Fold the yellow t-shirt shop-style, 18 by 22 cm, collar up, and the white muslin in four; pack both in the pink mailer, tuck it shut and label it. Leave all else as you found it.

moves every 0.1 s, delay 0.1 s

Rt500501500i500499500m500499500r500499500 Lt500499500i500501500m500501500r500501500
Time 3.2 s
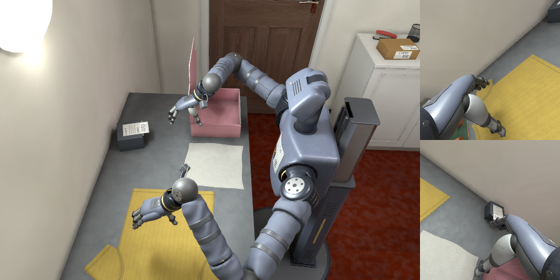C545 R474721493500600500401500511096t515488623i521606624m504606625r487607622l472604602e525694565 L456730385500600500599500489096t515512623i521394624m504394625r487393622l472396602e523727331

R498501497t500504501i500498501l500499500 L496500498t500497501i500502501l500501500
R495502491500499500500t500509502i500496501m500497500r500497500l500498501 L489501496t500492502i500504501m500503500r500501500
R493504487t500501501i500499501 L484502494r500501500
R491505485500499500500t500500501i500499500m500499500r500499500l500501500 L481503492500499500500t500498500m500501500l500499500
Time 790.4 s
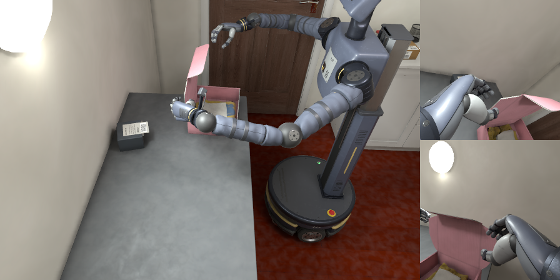C545 R510694612456563437415448508035t515522624i521571626m504572626r488572622l473574609e614701684 L473701505508537593600500492030t515475624i521430626m504431626r488430622l472429609e571704458

R488502521490497488500t500501500m500499500 L498496501498501500500
R487503518490497488500r500499500 L498496501497501500500
R485503513491497488500t500501500m500499500e487499495 L498495501
R484503508491498489500i500499500r500499500l500499500 L499496501498500501500
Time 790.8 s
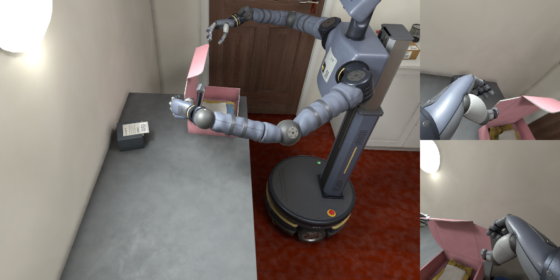C545 R504695620470560426406466510033t515523624i521570626m504571626r488571622l473573609e613697685 L472699505509540591600500491030t515475624i521430626m504431626r488430622l472429609e570702459

R481502504491498489500t500501500m500499500 L499496501498501501500
R479503502492499489500 L498495501498501500500
R478503502492499490500t500501500m500499500 L498496502498500500500
R477503501493499491500 L499497502498500500500
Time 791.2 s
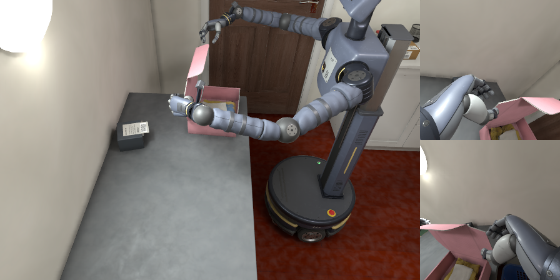C545 R496696622482554418402484511031t515523624i521569626m504570625r488570622l473573609e604698680 L472698506509543590599500490030t515475624i521430626m504431626r488430622l472429609e568699460

R477502500494500492500 L499496501498500500500
R478502499495500493500 L498496500498501500500
R479502498496500494500 L499497500498501500500
R481502497497500496500 L499497501
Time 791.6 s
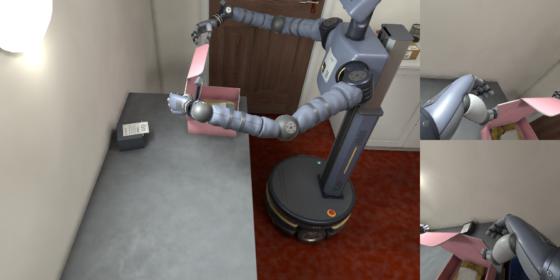C545 R487697621489548413401497510031t515524624i521569626m504570625r488570622l473573609e593699673 L471696506510546588599500489030t515475624i521430626m504431626r488430622l472429609e567697461

R489501498499501498500 L499498501499500501500
L500499500
hold
R501499500500500500500
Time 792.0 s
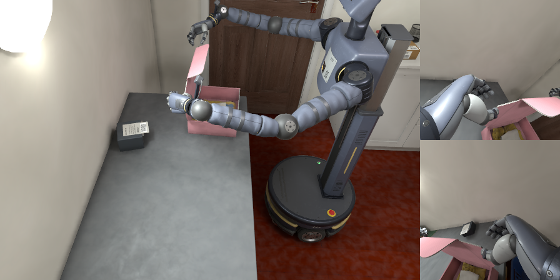C545 R483697621490547412401500511031t515524624i521569626m504570625r488570622l473573609e588698668 L471696506510547588599500489030t515475624i521430626m504431626r488430622l472429609e567696461

R500500500
hold
hold
hold
hold
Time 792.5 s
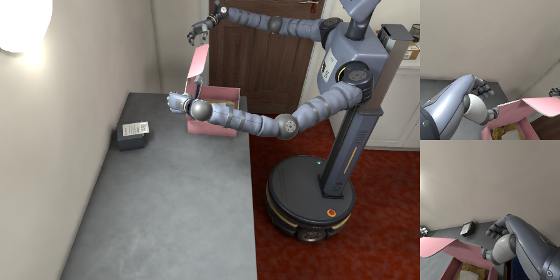C545 R483697621490547412401500511031t515524624i521569626m504570625r488570622l473573609e588698668 L471696506510547588599500489030t515475624i521430626m504431626r488430622l472429609e567696461

hold
L501500499
hold
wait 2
R502502497500500501500r500499500l500499500 L502501504
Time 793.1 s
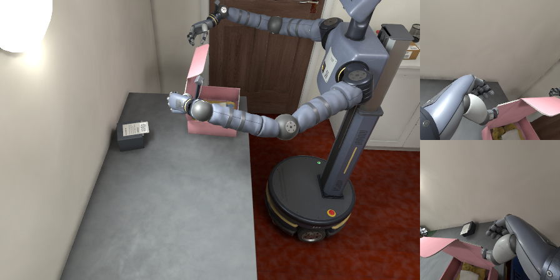C545 R483697621490547412401500511031t515524624i521569626m504570625r488570622l473573609e588698668 L471696506510547588599500489030t515475624i521430626m504431626r488430622l472429609e567697461

R503504493t500501500m500499500 L505503508500500501500i500501500m500501500
R502505490500500501500 L505505510e505507495
R500505489i500498500r500499500l499498500 L503506510r500501500l500501500
R499506488t500501500m500499500 L502506511t500499500i500501500
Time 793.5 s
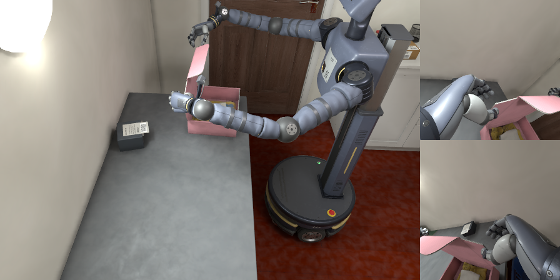C545 R483699618490547412401499511030t515524624i521569626m504569625r488570622l473572609e589699669 L472697509509547588599501489029t515475624i521431626m504431626r488430622l472429609e569699460

R498506489r500498500l500498500 L501507512t500498500i500502500m500502500r500502500l500502500
R499506489t500505499i500496499m500498499 L501506512t500496499i500503499m500502499r500502500
R499506489t500503500m500496500r500497500l500497500 L502505511t500498500i500504500m500504500r500503500l500504500
R499505489t500502500m500499500r500497500 L502505511t500498500i500502500m500501500r500503500
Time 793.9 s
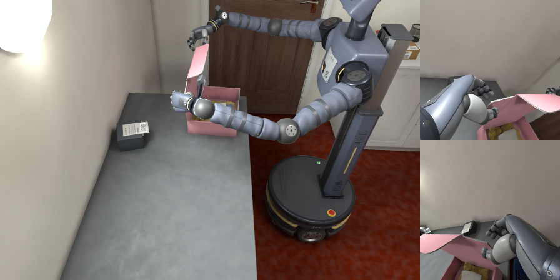C545 R483701613490547412401499511026t515526624i521567626m504568625r488568622l473570609e588701667 L473700514509547588599501489025t515473624i521433625m504433625r488432622l472430609e569701460

R499505490t500506499i500496499m500499500r500495500l500495500 L501506510t500495499i500503499m500501499r500504500l500505500
R499504492t500502500i500500501m500499500 L501505508t500497500i500503500m500503500
R499503494t500504499i500499500 L501503506t500497500r500502500
R500502497t500500501i500499500m500497500 Lt500499500i500501500m501500500r500501500
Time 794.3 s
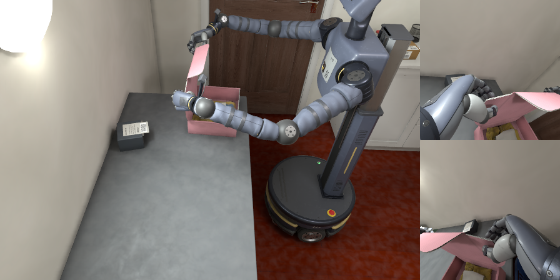C545 R482704609490547412401499511018t515531624i521563625m504566625r488563622l473565609e588702666 L473702518509547588599501489018t515469623i521437625m504435625r488437622l472435609e569703461

Rt500502500m500499500 Lt500500501i500501500m500501500
Rt500507498i500496499m500498499 Lt500498500i500502500m500501500
Rt500501500i501500500m500499500r500496500l500496500 Lt500493498i500505499m500503499r500506500l500505500
Rt500504499i500499500m500498500 Lt500496500i500505500m500505500r500505500
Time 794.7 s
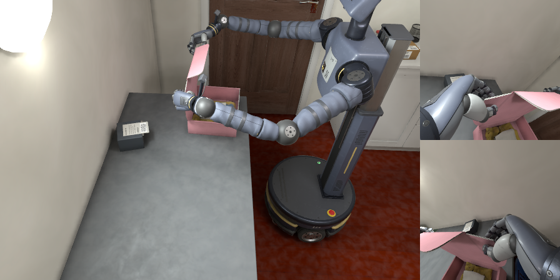C545 R482704608490547412401499511014t516534624i521561625m504563625r488562622l473564609e587702666 L474703519509547588599501489016t515469624i521439625m504437625r488437622l472436609e569704461

Rt500507498i500497499m500498499 Li500504500r500505500l501506500
Rt501511497i499494499m500497499r500498500l500498500 Li500503501m500504501r500505500l501506500
Rt501509497i500495499 Lt500497500i500505500m500505500r500505500l500506500
Rt501506498m500498500 Lt500496500i500499500m500505500r500505500l500504500
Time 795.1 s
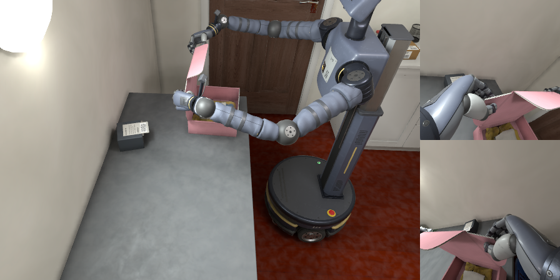C545 R482704608490547412401499511004t516540622i521558624m504561624r488558622l473560609e587702666 L474703519509547588599501489007t515465624i521443626m504442625r488444622l473443609e569704461

R500499500i500496499m500498500r500498500l500498500 Lm500505500
Rt500505499m500498500 Lt499500500i500499500m500502500r500501500l500502500
Lt500496498i499506499m500501499r500502499l500503500
Rt501506498i500496499m500498500r500497499l500499500 Lt501490496i499509498m500501498
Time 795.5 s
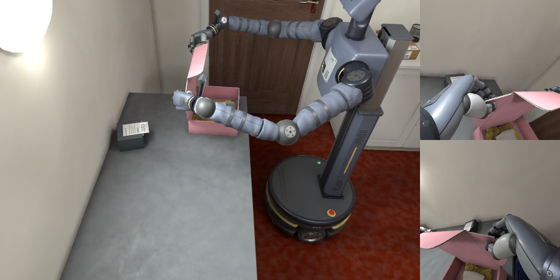C545 R482704608490547412401499511000t516542622i521556624m504558624r488557622l473558609e587702666 L473703519509547588599501489003t515463625i521443626m504447626r487447622l472447609e569703461

Rt501507498i500495499l500498500 Lt501486495i499509497m500502498r500502499
hold
Ri499495498m500498499 Lm500503499r501502499
Rt501508497i499494498l500499500 Lr501503499
hold
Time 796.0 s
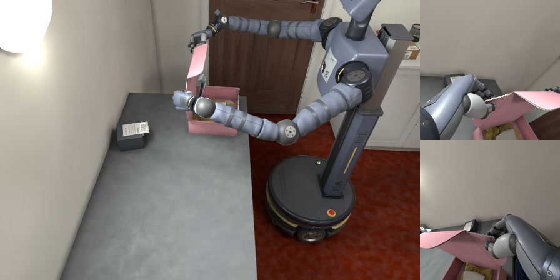C545 R482704608490547412401498511000t515542622i520556625m504557624r488556622l473556609e587702666 L473703519509547588599501489000t515461624i520447625m504447625r488448622l472450609e569704461

Rm500498500 Lr500502499
hold
hold
Rt501509497l500499500
hold
R501500499
hold
R500500499
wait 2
R501500498500502499500 L503500499500495500500
R502500496500504499500 L505500499500491500500
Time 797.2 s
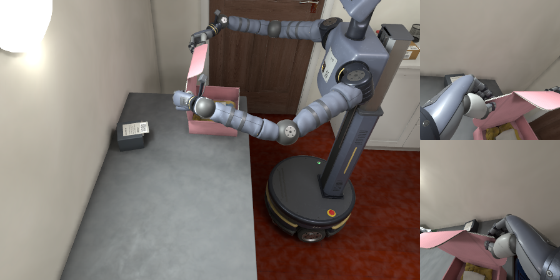C545 R482704608490547412401498511000t515542623i520556625m504557625r488556622l473554609e587702666 L474703519509547588599501489000t515461624i520447625m503447625r487448622l472450609e569704461

R503500497501507500500e507494509 L506500499500490500500
R504500497500509500500 L506500500500491499500
R505501498500509500500 L505500501500491499500
R505501498500509500500 L505500502501490500500
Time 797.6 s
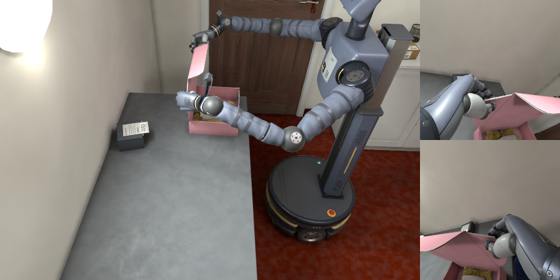C545 R483704607481547414402499521000t515542623i520556625m504557625r488557622l473554609e590700669 L475703518497547588600501503000t515461624i520448625m503447625r487447622l472450609e574706455

R505501498500510500500 L505501502501490500500
R505501497500510499500 L506501502500490500500e508498488
R505501497500510499500 L506501503500490500500
R506501497500511500500 L506501503500490499500t503489497r501505498
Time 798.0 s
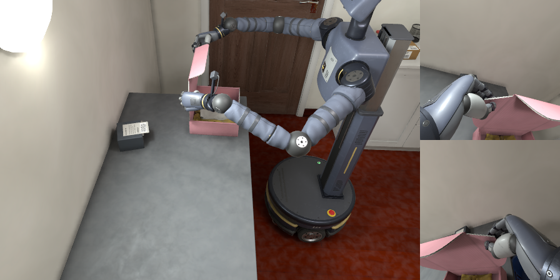C545 R485704607469547417406499534000t515542623i520555625m504557625r487558622l473554609e594699673 L477703518483547587598501518000t514461623i520448625m503447625r487446622l472450609e579707449

R506501496499511500500 L506501504500489499500
R506501495499511500500 L506501505500489500500
R505501495500511499500 L506501505501489500500
R505501494500511499500 L506501506501489499500
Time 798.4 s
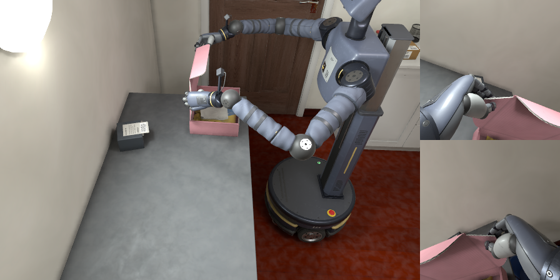C545 R487704606456547423413499549000t515543622i520555625m504558625r487559623l473554609e596702673 L479703518469547583594502534000t514461624i520448625m503446625r487445623l472450609e582708447

R506501493499510500500 L507501507501490499500
R506501491499510500500t503508497i500494498m500496498r501493497 L507501508500491499500
R505501491499509500500e494506493 L506501508500491499500
R505501491499508500500 L506501509501492500500
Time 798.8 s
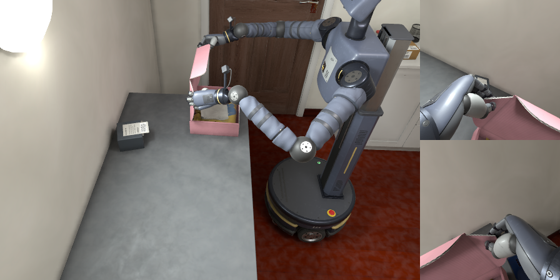C545 R489704605444547432422499563000t515543622i520556625m504558625r487560623l473554609e595706671 L481703519457547577588502548000t514460624i520448625m503446625r487445623l472450609e583711448

R504501491499506499500r500496498 L505501509501493500500
R504500491500505499500 L505501509501494499500
R503500492500505500500 L504501508500495499500
R503500492499504500500i500492497r500499500 L503501507500497500500
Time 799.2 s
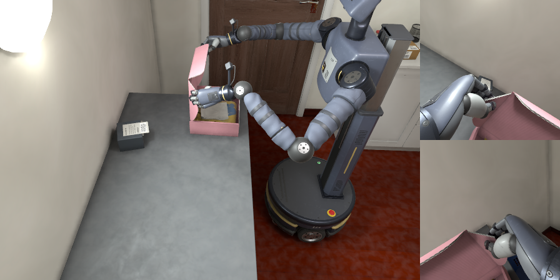C545 R490704604437547438429499571000t515543622i521556625m504557625r487557621l473554609e593707669 L483703521449546572582501557000t515460624i520446625m503446625r487447622l472450609e582715450

Le498500503
R500500495500500500500 L501501504t502490496i500509496
L500501503500500499500
hold
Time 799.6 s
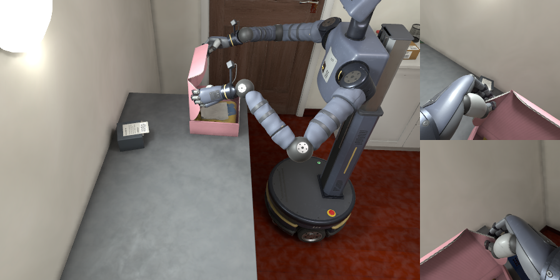C545 R491704602435546440432499573000t516543622i521557625m504557624r487557622l473554609e593708667 L484703522446546571580501560000t516460624i521446625m503447625r488449621l472450609e582715451

hold
R501500495500501499500t501509496i499490496r500498499 L502500504500498499500t501488496i499510497m501503499
R503500493500503498500t501510496 L503500506500496498500t501487495
R503500492499504499500i499489496 L504500507500496499500i499511496
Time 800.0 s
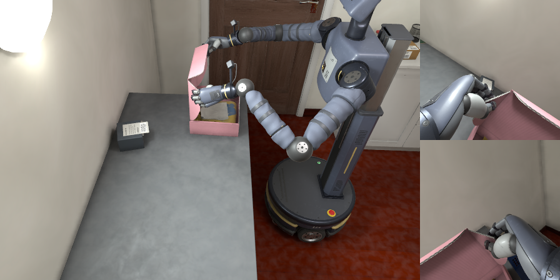C545 R491704602434547441433499574000t516543622i521557625m504557624r487557621l473554609e592709667 L484703522445547569579501562000t516460624i521446625m504447625r488449621l472450609e582716452

R503500492499503500500m500496499 L504500507500497500500m500504498
R503500492500503500500 L504500508500498500500
R503500492500502499500i500490496m500497499 L504500509500498499500t501490497i499508497m500503499r500501500
R503501492t501509497i500491497 L503500508500500499500t500497499i500503499m500501500r500499500
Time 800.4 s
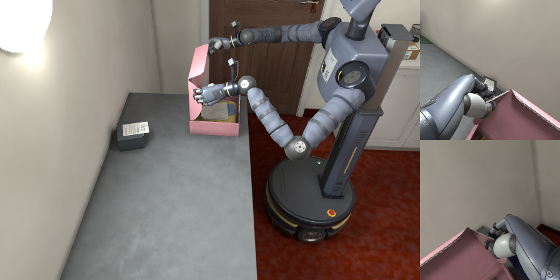C545 R492704600431547445438500578000t516543622i520557625m504556625r487555621l473554609e590710665 L486703523442547566575500566000t516460624i521446626m504447625r488449621l472450609e581717454

R502501492500498500500t501506498i500493498m500499500 L503500508500502500500t500501500i500499500m500499500l500499500
R502501493500497500500t500502499i500497499 L503500507500503500500t500502500i500499500m500497500r500497500l500497500
R503501493500496500500t499500500i499500500m500501500r500501500l500501500 L504500507500504500500t500499500i500502500m501500500r500499500l500499500
R503500493500495500500t499499500i500501500m500502500r500503500l500502500 L503500506500505500500t500500499i500501499m501500499r500498500l500499500
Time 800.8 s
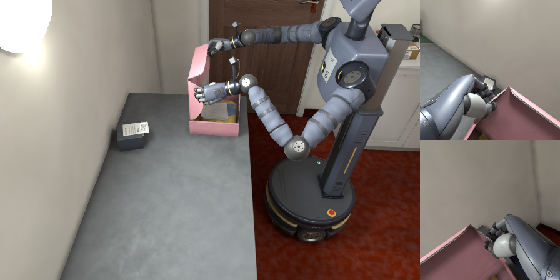C545 R494704598431547445437500578001t516542623i520559625m504556625r487555621l473554609e590710664 L487702525442547566575500566004t516462624i521442626m504445625r488448621l472449609e580717455

R502501493500494500500t499501500i500498500m500500499r500501500l500501500 L503501505500506499500t500503499i500500498m500497499r500496500l500496500
R502501494500493499500t500500499i500498499m500500499r500502500l500502500 L503501505500507499500t499511500i500490499m500489500r500491500l501487500
R503501495500492499500t500498499i500500499m500502499r500503500l500504500 L503500505500508500500t499507500i500498498m500493500l500491500
R502501495500491500500t499488500i500506498m500510500r500511501l500509500 L503500504500509500500t499510501i500494498m500491500r500489501l500490500
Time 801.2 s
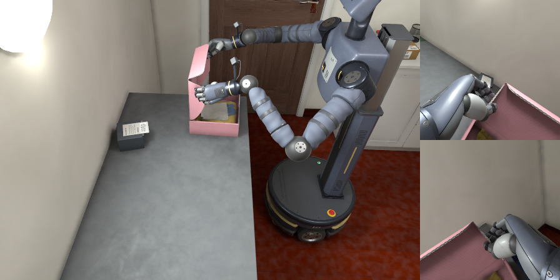C545 R495704596436548440432500573006t516540623i520563626m504559625r487557621l473556609e591710665 L489703527447547571580499560013t516466624i521436626m504440625r488443621l472443609e581717453

R502501496499491500500t499490501i501501499m501506501r500506501 L502501503500509500500t500503501m500497500l500492500
R502501497499491500500t499486501i501506499m500508501r500509501l500509500 L502500502500509500500t500504500i500498498m500496500r500492500l500491500e502492491
R502501498500491500500t500492501m500504500l499509500 L502500502499509500500t500503500i500500499m500497500r500495500l500493500
R501500498500491500500i501503499r500505500e504491508 L501500502499509500500
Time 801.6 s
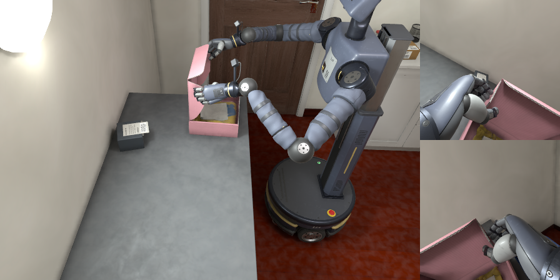C545 R496704595443547432423501564025t515529624i520570625m504567625r487565622l473565609e593709668 L490703528456547577587499550030t515474625i521426625m504432625r488432622l473431609e583715449

R500500499500491500500 L501500502500509500500i500504500m500498500
R500500499500491500500i501498500 L500501502500509500500i500506500m500499500
R500500498500492500500i501497500r500501500l500501500 L500500502500508500500i500507500
R499500498500492500500i501495500 L500501502500508499500i500508500
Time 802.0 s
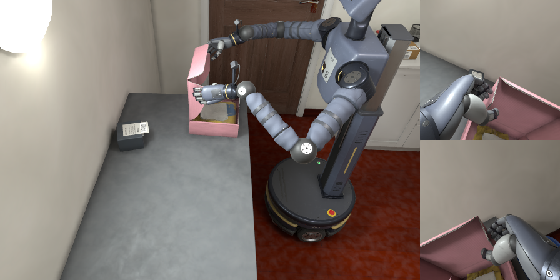C545 R497704595452547426416500554034t515524624i521576625m504570625r487570622l472572609e596706672 L491703528465547581592500539035t515477624i521424625m504429625r488429622l472427609e584712446

R499499498500492500500i501494500 L499501502500508499500i501508500
R499499498500493500500i501494500 L499501502500508500500i501508500
R500499498500493500500i501494500 L500500502500507500500i501507499
Li500506499
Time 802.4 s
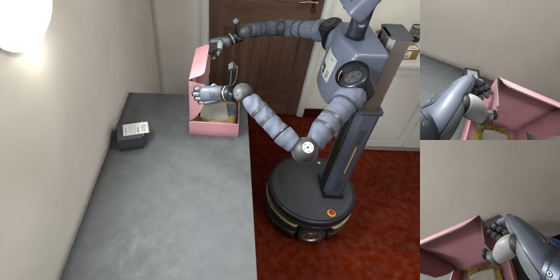C545 R497704595460548422411501546033t515524624i521573625m504570625r487571622l472573609e596703673 L491703528474547584596499530033t515477624i521429625m504429625r488429622l472427609e584710445

Ri500496500
R500499498
L500500502
Li501502500
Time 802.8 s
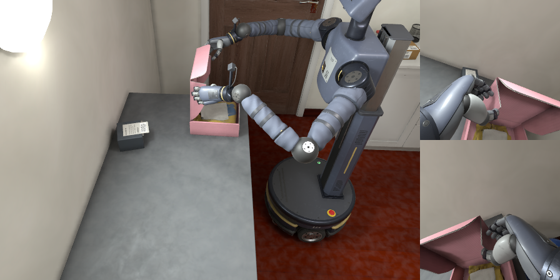C545 R497704595463548420410501543032t515524624i521570625m504570625r487571622l472573609e597703674 L491703528477547585596499527031t515477624i521432625m504429625r488429622l472427609e584709445

Li501501500
hold
Li500500501
R501499498
R504500498i501498500 L504500502500501501500i500500501
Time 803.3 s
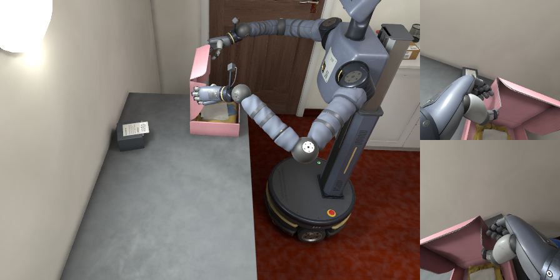C545 R497704595463548420410501543032t515524624i521570625m504570625r487571622l472573609e597703674 L491703528477547585596499527032t515477624i521431625m504429625r488429622l472427609e584709445

R507501498500498501500 L507502501500502501500
R508502497 L509502501499502501500i501501499
R509502497501498501500i500498500 L509503501499502501500
R509503497 L509503501499502501500
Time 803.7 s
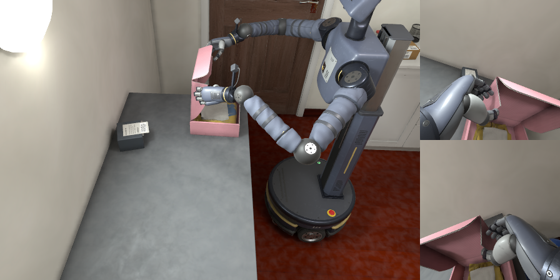C545 R500705595463547420409500542032t515524624i521571626m504570625r487571622l472573609e598703675 L494703527477547585597501525033t515477624i521429626m504429625r488429622l472427609e586710443

R509503498501498502500 L510503501499502501500
R510504498 L510503500499502501500
R510505498501498501500 L510504500499502501500i500502500
R510505498501498501500 L510504501499502502500
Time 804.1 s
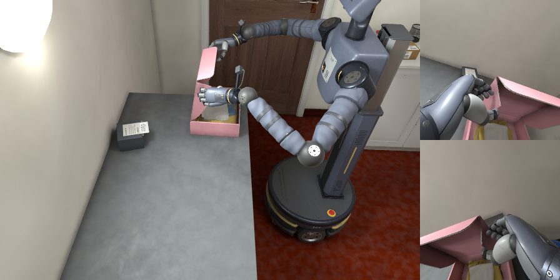C545 R504706595463548420408497540032t515524624i521571626m504570625r487571622l472573609e601704676 L498705527478548585597503524033t515477624i522429625m504429625r488429622l472427609e589710441

R510505498501498501500i500498499 L510505501499502502500
R510505498501498501500 L510506500499502501500
R510505498501498501500 L510505500499502501500i499501500
R510506498502498502500 L510505499499502502500e508498493
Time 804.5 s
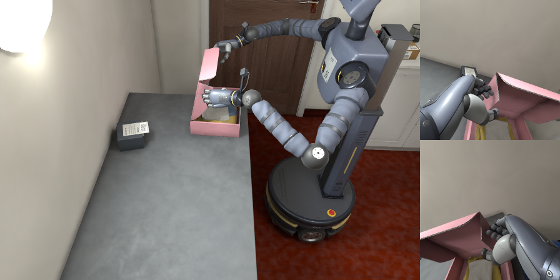C545 R508709594464548420408495538032t515524624i521571625m504570625r487571622l472573609e604704678 L503707527479549585598505521033t515477624i521430625m504429625r488429622l472427609e592711438

R510506499502498502500 L510506499499502502500e509497492
R510506499501498501500 L511506499499502502500
R510506499501498502500 L510506499
R510507499 L509506499499501502500i501501499
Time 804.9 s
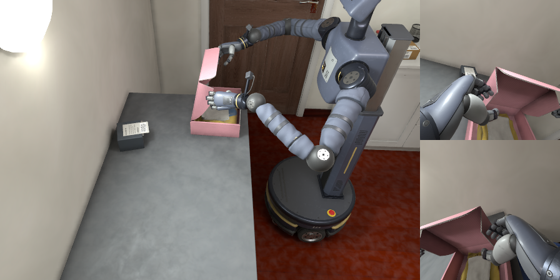C545 R513711594465549420407492536032t515524624i521571625m504570625r487571622l472573609e608705680 L507709526479549585598508519033t515477624i520430625m504429625r488429622l472427609e596710435

R509507499501498501500 L509507499498502502500
R508507500502498501500 L509507499498502502500i501499500
R508507500502499502500 L509507499499502502500
R508507500502499502500i500501500 L509507499i500499501
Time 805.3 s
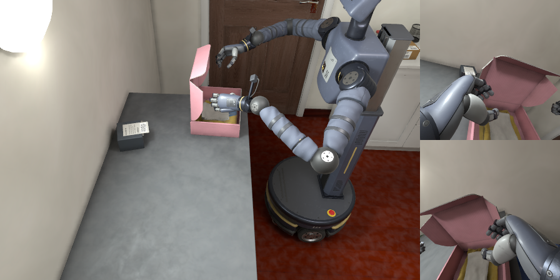C545 R517714594466550420406489533031t515524624i521569625m504570625r487571622l472573609e611706681 L511712526480550584598512516032t515477624i521431625m504429625r488429622l472427609e599711433

R508507500501498502500 L508507499499501502500
R507507500501498502500 L507507499498501502500
R507507500 L507507499499502502500
R506507500502499501500 L507507499499502502500
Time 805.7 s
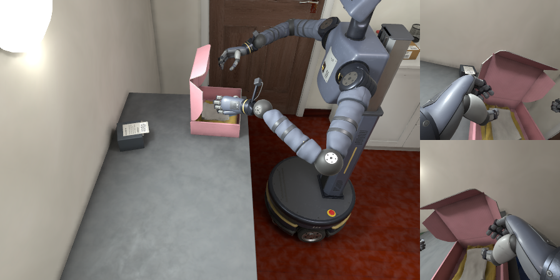C545 R520717594466551421406486531032t515523624i521570625m504570625r487571622l472573609e614707682 L515715526480551583598515514033t515477624i521430626m504429625r488429622l472427609e603711432

R506506500502499502500 L507507499
R506506500501499502500 L506506499499501501500
R505506500501499501500 L505505499499501502500
R503504500 L503503500
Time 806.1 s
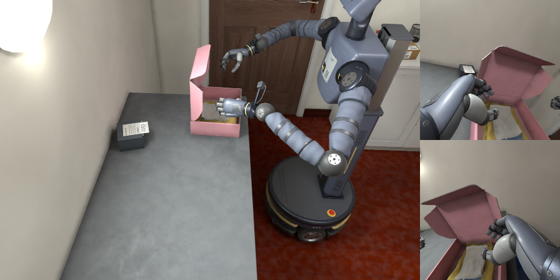C545 R523720594466551421406483529032t515523624i521570625m504570625r487571622l472573609e617708683 L518718525481552583598517512033t515477624i521430626m504429625r488429622l472427609e605711430

hold
L500500500
hold
hold
R499497505500498500500t500499500m500501500 L497498494500502499500i500499500
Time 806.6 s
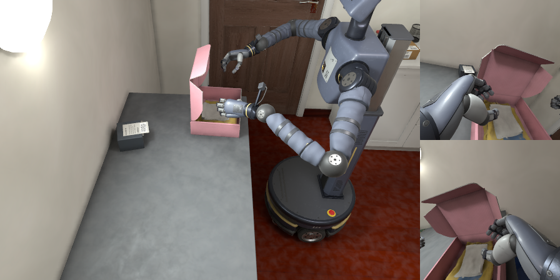C545 R523721594466552421406483529032t515523624i521570625m504570625r487571622l472573609e617708683 L518719525480552583598518512033t515477624i521430626m504429625r488429622l472427609e606711430

R497493511499496499500i500501500r500501500l500501500 L494495488500504499500r500499500l500499500
R496492515499495498500 L492494485500505499500
R496492516499495498500t500499500m500501500 L492494485501505498500t500501500m500499500r500499500
R495491516499495499500e501472508 L491494484501505498500
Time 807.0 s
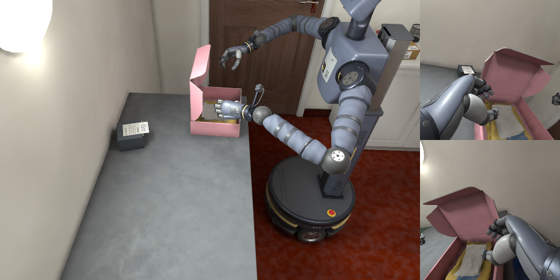C545 R522718598472552419404485523033t515523624i521571625m504571625r487572622l473574609e618702685 L516717520486552584598516506033t515477624i521429626m504429625r488429622l472426609e606705428

R494490515499494499500t500499500i500501500m500501500r500501500l500501500e500472507 L490493484501505498500i500499500r500499500l500499500
R493490515499495498500e498476504 L489493485501505498500t500501500
R493492514498495498500e498483502 L490494486501505498500
R491492514498495498500t500499500i500501500m500501500r500501500l500501500e497493500 L488494488501505498500t500501500i500499500m500499500r500499500l500499500
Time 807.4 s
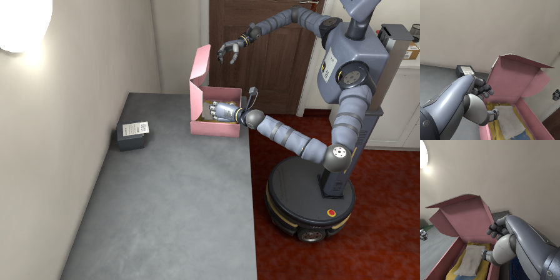C545 R519714605480551416402487516035t515522624i521572625m504572625r487573622l473574609e618691688 L512714513494551586599513499035t515478624i521428626m504428625r488428622l472426609e605700426

R488490513499493498500e494506497 L486492488501506498500
R485489511498492498500t500498500i500501500m500502500r500501500l500502500e489512494 L483491490502508498500t500502500i500498500m500498500r500498500l500498500
R482491509497491498500r500501500 L480491493502509497500r500499500l500499500
R481492507498491498500i500502500r500502500 L478492496501509497500r500499500l500499500
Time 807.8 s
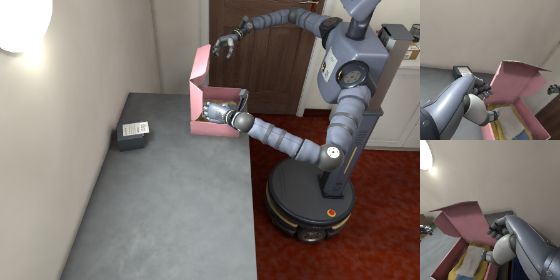C545 R514710610490549413401491506038t515521624i521573625m504574625r487574622l473576609e615691687 L505711509505549587599510489038t515479624i521427626m504427625r488426622l472424610e600703430

R480492506498492498500 L478492497501508498500m500499500r500499500
R479492506498493498500t500498500m500501500l500501500 L478493498502507498500t500501500i500499500m500499500l500499500
R479493505499494498500 L478493499501507497500r500499500
R479495504499494498500i500501500m500501500r500501500l500501500 L478494500501507497500t500502500i500499500m500499500r500499500l500498500
